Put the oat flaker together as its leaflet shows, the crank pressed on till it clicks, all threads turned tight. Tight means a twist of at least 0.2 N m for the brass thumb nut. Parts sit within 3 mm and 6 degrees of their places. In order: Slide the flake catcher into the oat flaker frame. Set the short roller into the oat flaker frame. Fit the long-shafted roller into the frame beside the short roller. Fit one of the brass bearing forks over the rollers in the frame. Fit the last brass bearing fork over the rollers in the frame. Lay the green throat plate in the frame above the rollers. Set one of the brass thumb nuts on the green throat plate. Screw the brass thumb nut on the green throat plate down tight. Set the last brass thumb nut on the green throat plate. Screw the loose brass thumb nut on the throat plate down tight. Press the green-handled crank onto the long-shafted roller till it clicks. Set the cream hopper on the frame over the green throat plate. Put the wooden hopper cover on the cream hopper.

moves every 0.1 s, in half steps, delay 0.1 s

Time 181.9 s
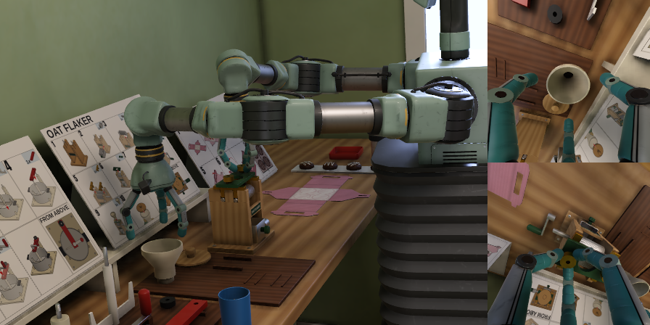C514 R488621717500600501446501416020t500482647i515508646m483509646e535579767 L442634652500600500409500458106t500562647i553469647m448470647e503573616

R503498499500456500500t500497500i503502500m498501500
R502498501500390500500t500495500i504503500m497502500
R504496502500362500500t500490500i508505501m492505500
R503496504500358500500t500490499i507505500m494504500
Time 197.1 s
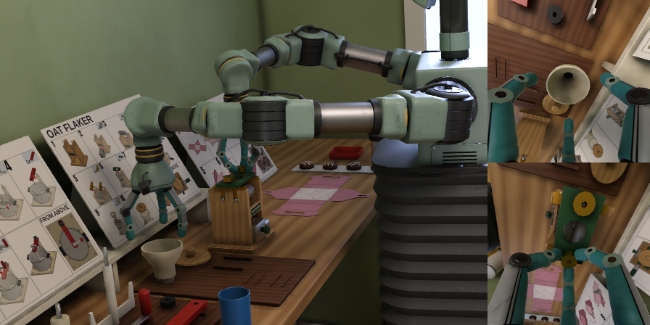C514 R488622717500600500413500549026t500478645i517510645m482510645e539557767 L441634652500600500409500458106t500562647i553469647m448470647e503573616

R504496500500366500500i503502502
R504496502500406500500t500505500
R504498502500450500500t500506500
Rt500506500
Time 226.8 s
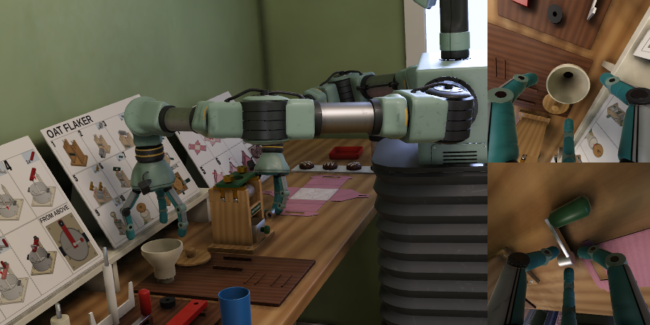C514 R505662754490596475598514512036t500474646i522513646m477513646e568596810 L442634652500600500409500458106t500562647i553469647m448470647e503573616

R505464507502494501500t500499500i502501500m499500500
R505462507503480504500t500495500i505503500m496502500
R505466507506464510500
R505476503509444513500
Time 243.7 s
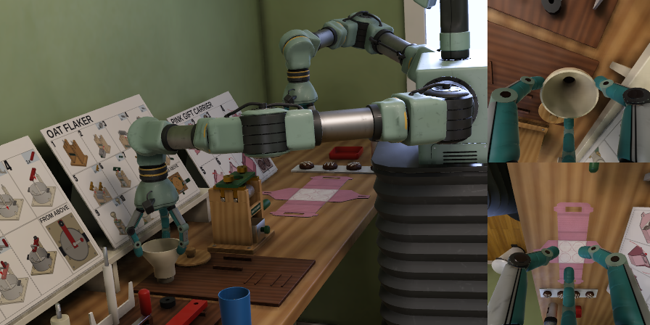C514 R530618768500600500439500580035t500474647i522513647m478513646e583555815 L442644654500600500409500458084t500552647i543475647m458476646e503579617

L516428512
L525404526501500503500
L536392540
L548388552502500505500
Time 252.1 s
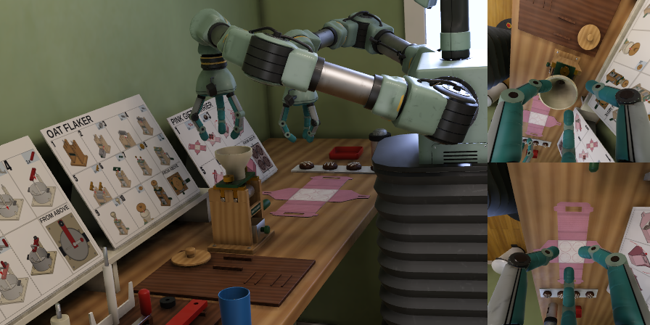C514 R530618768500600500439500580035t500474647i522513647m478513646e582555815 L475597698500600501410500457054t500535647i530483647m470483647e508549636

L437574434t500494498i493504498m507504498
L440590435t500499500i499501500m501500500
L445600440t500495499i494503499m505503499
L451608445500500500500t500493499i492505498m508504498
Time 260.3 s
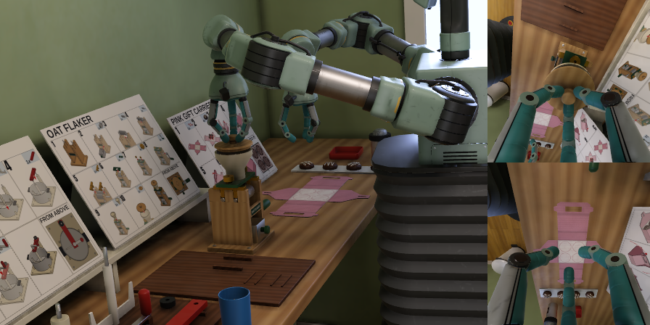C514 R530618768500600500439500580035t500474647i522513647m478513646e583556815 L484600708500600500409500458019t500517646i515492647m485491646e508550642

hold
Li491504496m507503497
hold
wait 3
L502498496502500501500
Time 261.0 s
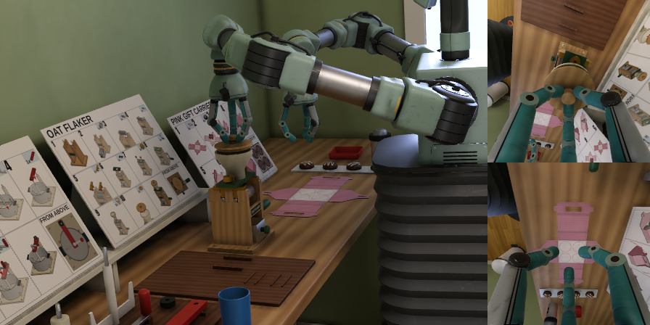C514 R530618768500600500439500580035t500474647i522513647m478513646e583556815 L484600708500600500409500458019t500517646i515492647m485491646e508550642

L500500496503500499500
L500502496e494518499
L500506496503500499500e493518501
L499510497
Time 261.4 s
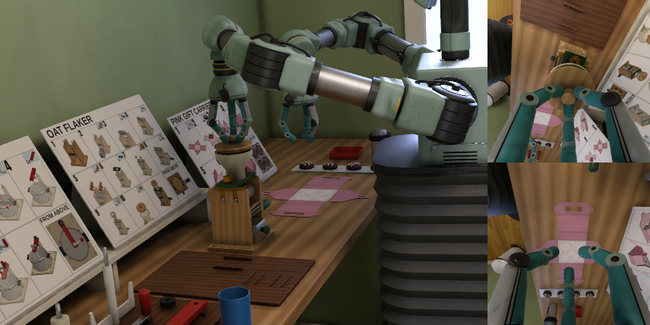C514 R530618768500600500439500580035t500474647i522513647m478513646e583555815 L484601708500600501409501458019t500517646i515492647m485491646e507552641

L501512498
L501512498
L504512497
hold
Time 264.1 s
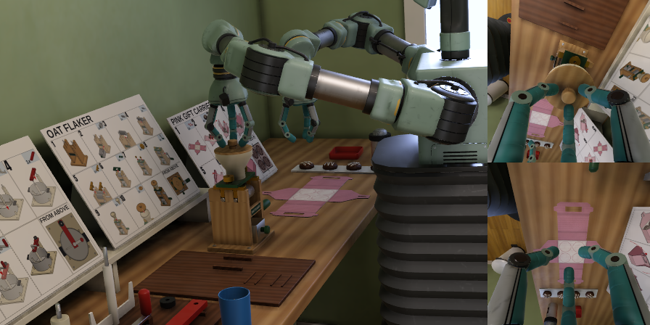C514 R530618768500600500439500580035t500474647i522513647m478513646e583555815 L484601708500600501410501457036t500526646i523487647m478487647e507552641

L510438447t500512500i510494499m489494500
L515438423i509495500
L520444401
L522458386t500502500
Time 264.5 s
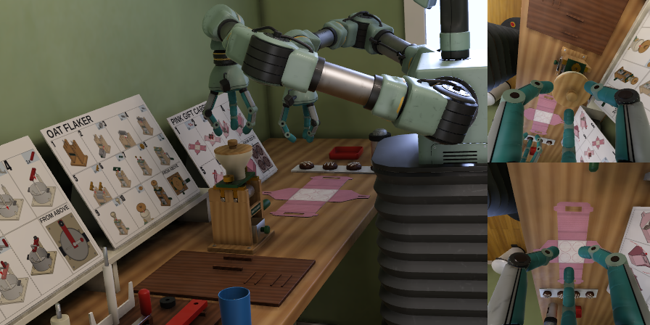C514 R530618769500600500439500580035t500474647i522513647m478513646e583555815 L485593700500600501410501457057t500537646i531482646m468482647e508548635

L523470380
L525484381
L524496387
L520508403
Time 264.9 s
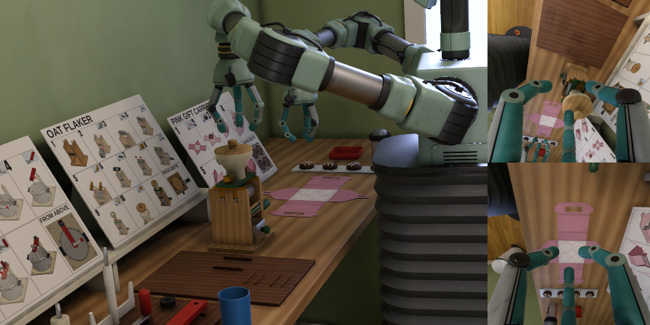C514 R530618768500600500439500580035t500474647i522513647m478513646e583556815 L489588679500600502410501457060t500538646i532481647m467481647e512545613

L515516427
L510514456
L506508478
L504502493
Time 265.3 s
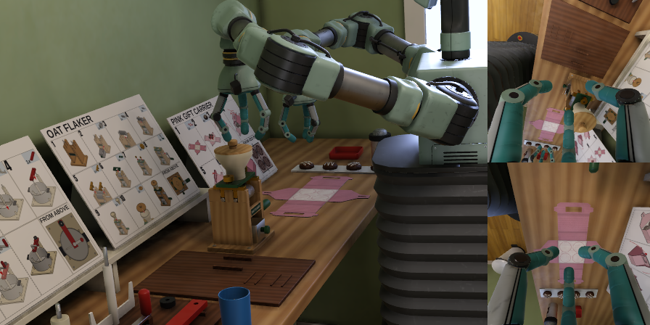C514 R530618768500600500439500580035t500474647i522513647m478513646e583556815 L491591669500600502410501457060t500538646i532481647m467481647e514547604

hold
hold
L503498499
hold
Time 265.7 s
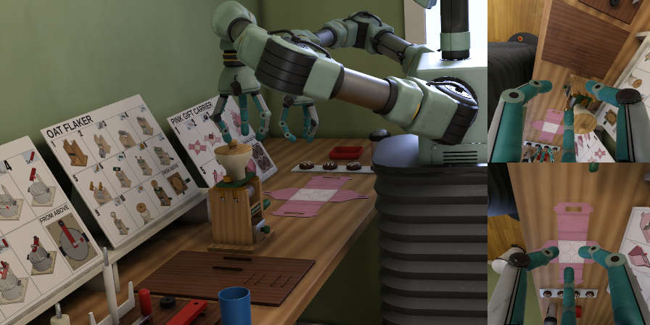C514 R530618768500600500439500580035t500474647i522513647m478513646e582556815 L491591669500600501410501457060t500538646i532481647m467481647e514547603

hold
hold
hold
hold
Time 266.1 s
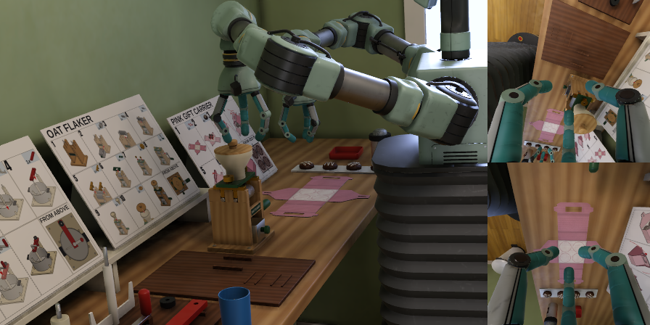C514 R530618768500600500439500580035t500474647i522513647m478513646e582556815 L491591669500600501410501457060t500538646i532481647m467481647e514547603

hold
hold
hold
hold
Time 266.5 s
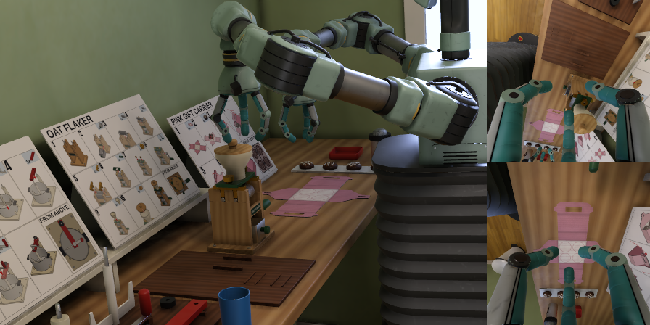C514 R530618768500600500439500580035t500474647i522513647m478513646e582556815 L491591669500600501410501457060t500538646i532481647m467481647e514547603

done
